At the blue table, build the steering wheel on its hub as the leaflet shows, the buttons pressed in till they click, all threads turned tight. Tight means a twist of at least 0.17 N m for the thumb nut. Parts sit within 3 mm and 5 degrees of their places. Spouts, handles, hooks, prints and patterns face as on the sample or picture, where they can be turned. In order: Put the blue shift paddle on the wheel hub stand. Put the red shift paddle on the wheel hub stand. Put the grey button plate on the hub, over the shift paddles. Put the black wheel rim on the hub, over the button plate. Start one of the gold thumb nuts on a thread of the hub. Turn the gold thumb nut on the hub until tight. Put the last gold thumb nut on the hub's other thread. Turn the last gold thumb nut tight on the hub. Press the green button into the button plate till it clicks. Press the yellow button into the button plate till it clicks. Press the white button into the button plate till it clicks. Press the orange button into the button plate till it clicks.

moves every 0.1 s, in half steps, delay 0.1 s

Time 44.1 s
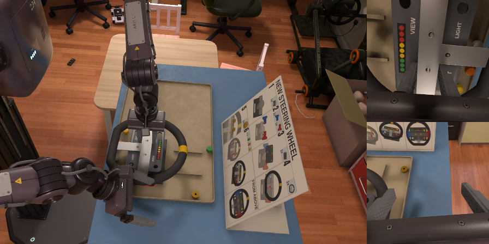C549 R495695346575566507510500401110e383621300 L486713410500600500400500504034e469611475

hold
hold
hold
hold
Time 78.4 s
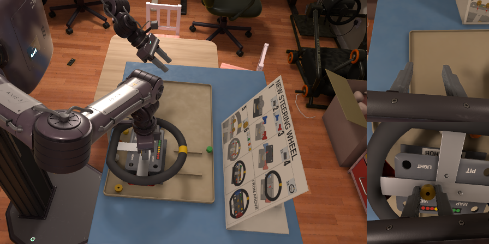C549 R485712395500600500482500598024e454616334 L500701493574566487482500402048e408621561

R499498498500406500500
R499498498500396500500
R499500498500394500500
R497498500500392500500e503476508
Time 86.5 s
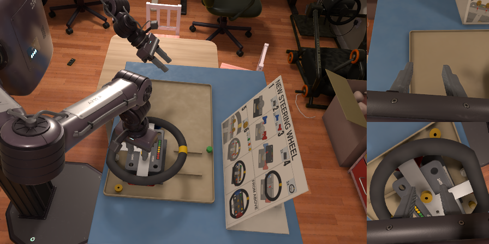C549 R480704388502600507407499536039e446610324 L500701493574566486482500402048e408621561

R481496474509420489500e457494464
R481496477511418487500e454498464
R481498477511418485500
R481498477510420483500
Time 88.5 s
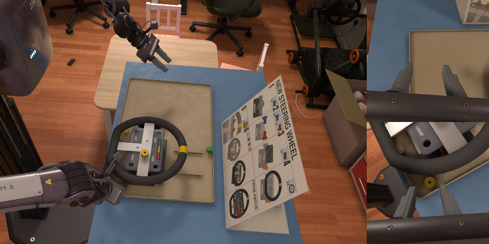C549 R465715368512584553592512461039e398619300 L500701493574566487482500402048e408621561

R500538514502472479500
R499524513501488492500e521508505
R499510506e512506503
Re504506502
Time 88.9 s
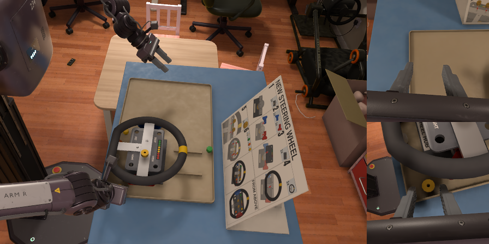C549 R465723370512582556598500479039e403621301 L500701493574566487482500402048e408621561

R498498501
hold
hold
hold
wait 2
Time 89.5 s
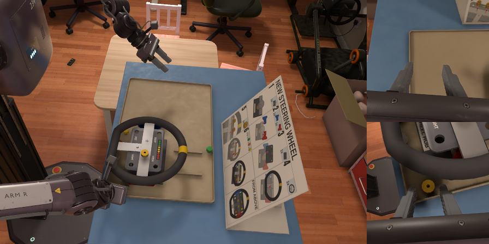C549 R465723371512582556598500479039e403621301 L500701493574566487482500402048e408621561

R498498501
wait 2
R499506506
R501512512500502500500
R502518513
R502522513
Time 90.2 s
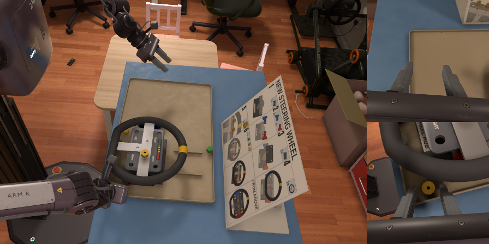C549 R466724372512582556598500478039e405622301 L500701493574566487482500402048e408621561

R501518512
R500512510
hold
hold
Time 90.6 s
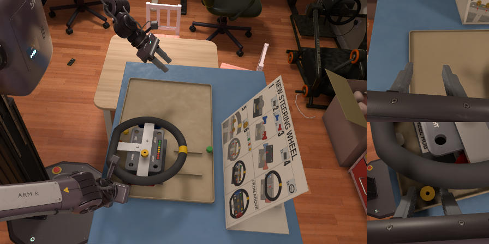C549 R467728374512582556598500478039e409623302 L500701493574566487482500402048e408621561

R498498501499500498461
hold
hold
hold
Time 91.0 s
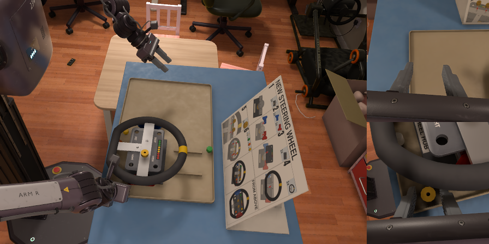C549 R466728375513582556598500478039e409623302 L500701493574566487482500402048e408621561

hold
hold
hold
hold
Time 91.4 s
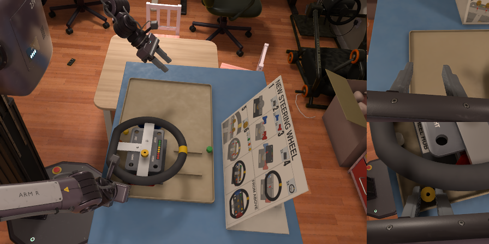C549 R466728375513582556598500478023e409623302 L500701493574566487482500402048e408621561

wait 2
R497488492
R494476485
R494452477500502500500
R494432475500504500500
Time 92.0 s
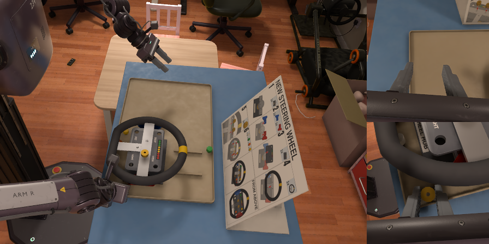C549 R466725373513582556597500478023e407622301 L500701493574566487482500402048e408621561

R496422483500508500500
R499424498500510500500
R511436522500512500500
R523452545500514503500
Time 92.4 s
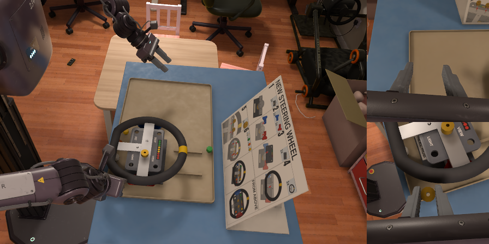C549 R466708370517582555596499471023e394620300 L500700493574566487482500402048e408621561

R536468570500516503500
R545480586500520500500e580494509
R545490593500520497500e596492517
R542496593500520497500e604492529
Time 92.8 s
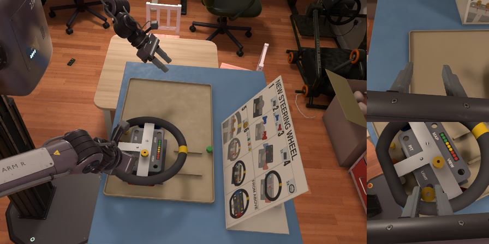C549 R475702386523582552591500459023e405619301 L500701493574566487483500402048e408621561

R542500593502518499500
R541506589502516499500
R533512570502510499500
R522516548
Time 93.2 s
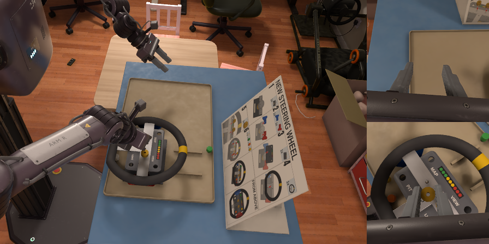C549 R484703406530582549585500448023e428618309 L500701493574566487482500402048e408621561

R509516523
R500514507
R498508497
R498502497
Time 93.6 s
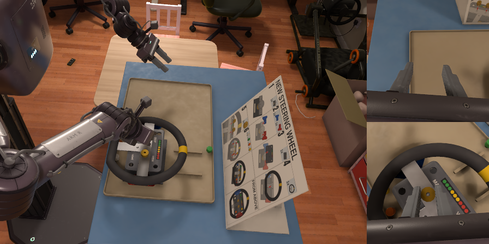C549 R487707411530582549585500447023e435621314 L500701493574566487482500402048e408621561

hold
hold
R497500500
R497502500
R497506500498502501500
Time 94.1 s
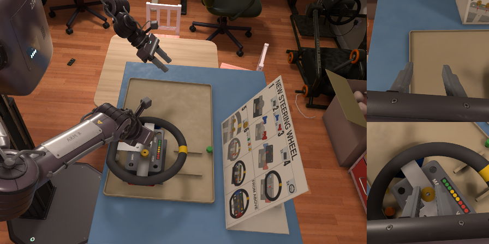C549 R487707411530582549585500447023e435621314 L500701493574566487482500402048e408621561

R497506500
R497508500500500500500
R497508500
hold
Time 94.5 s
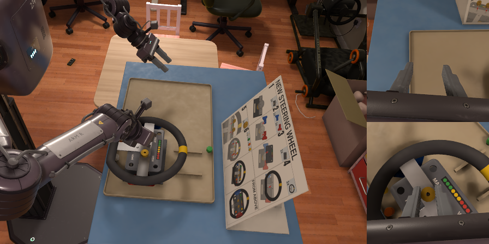C549 R486709411530582548585500447023e436621314 L500701493574566487482500402048e408621561

R497502500
hold
hold
R497502500500500500511
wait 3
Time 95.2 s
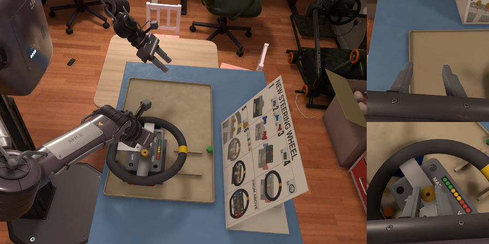C549 R486709411531582548585500447023e436622314 L500701493574566487482500402048e408621561

hold
hold
R498492497
R498484497498500501500
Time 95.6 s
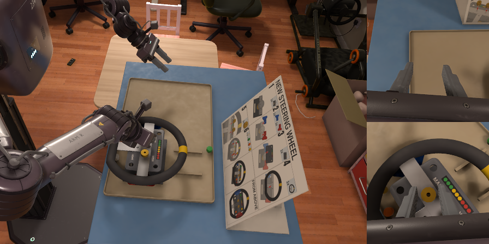C549 R486710411530582548585500447034e436622314 L500701493574566487482500402048e408621561

R497478500493500505500
R496478498485500510500
R495480496478500514500
R497480495473500517500e552460549
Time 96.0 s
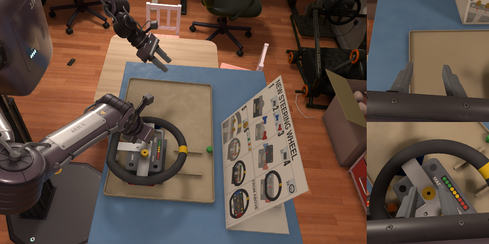C549 R486705410526587542585501447034e438619316 L500701493574566487482500402048e408621561

R498482497470500519500
R500486500468500518500
R498496501470500517500
R497510500471500518500
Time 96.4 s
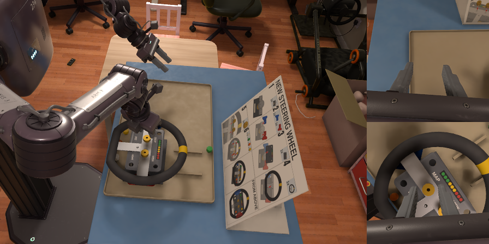C549 R486702410514597521585500447034e450611328 L500701493574566487482500402048e408622561

R495520496473500517500
R497522495478500514500
R497520495484500509500
R497518495492500506500
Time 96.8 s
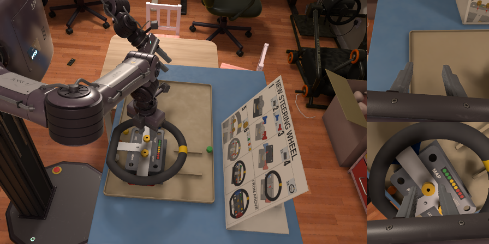C549 R486706410502600503584500446034e459609343 L500701493574566487482500402048e408622561

R495514496495500503500
hold
hold
R499498498
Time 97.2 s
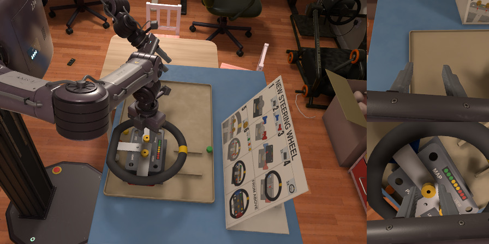C549 R485709410499600499584500446034e461610347 L500701493574566486482500402048e408622561

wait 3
R498500497
hold
R498498497
R498498497
hold
hold
R499504498502498499500
R499506498
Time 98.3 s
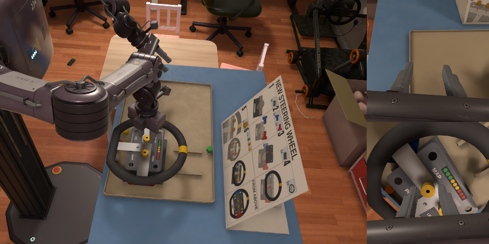C549 R485709409500600500584500447034e461610347 L500701493574566487482500402048e408622561

R498506497
R498504497
hold
hold
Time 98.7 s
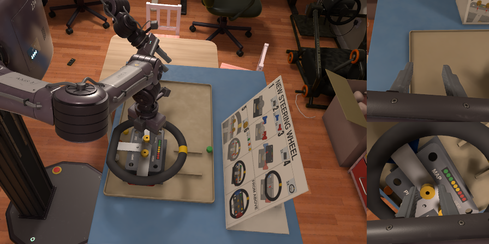C549 R486710409500600500585500447034e461611346 L500701493574566487482500402048e408622561

R497500500500500500466
hold
hold
hold
hold
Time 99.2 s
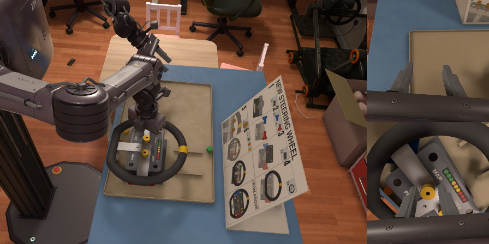C549 R486711409500600500585500447034e461611347 L500701493574566487482500402048e408622561

hold
R498498497502502499500
R498498497502516499500
R498500497500536500500
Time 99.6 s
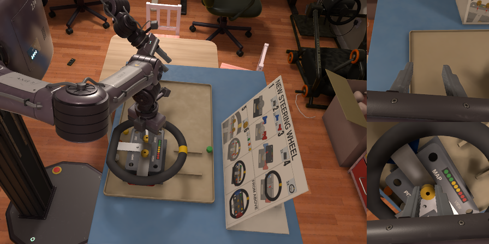C549 R486711409500600500585500447023e461611346 L500701493574566486482500402048e407622561

R498500497500566500500
R498500497500592500500e501504502
R498500497500602500500e502496506
R498500497500604500500
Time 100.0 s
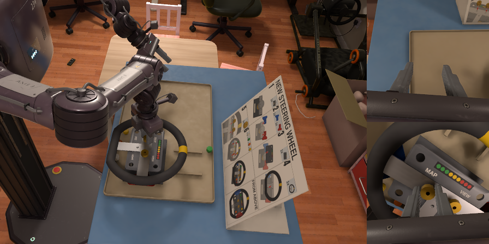C549 R486711409500600500551500414023e461613346 L500701493574566487483499402048e408621561

R498500497500606500500e501502502
R498498497500606500500
R499498498500606500500e501498502
R499498498500606500500e503494508
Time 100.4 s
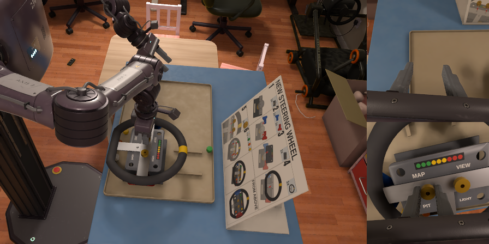C549 R486711409500600500475500403023e460614345 L500701493574566487483499402048e408621561

R499498498500606500500e501500502
R499498498501606502500e502498506
R499498498501606502500
R499498498500604500500e501498502
